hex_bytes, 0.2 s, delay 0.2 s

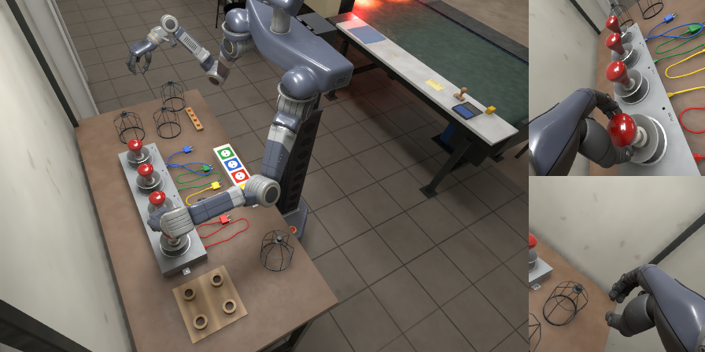R -487 839 1221, -27 94 -21, -75 -34 -57, 20, tips 15 29 124, 24 65 126, 7 64 125, -10 40 66, -21 39 59. L -250 966 532, -1 100 0, 71 0 -71, 51, tips 16 -13 124, 24 -78 125, 6 -79 125, -10 -43 56, -22 -42 51. Base. Camera 1117, 5 78 62, 100 -6 0

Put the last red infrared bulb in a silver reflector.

93589086F8338756A451A7FF7768028008898038008898018008008008008008008038018077FD8017A96DE8008608038067C88058007B9807800800800800800800800800800
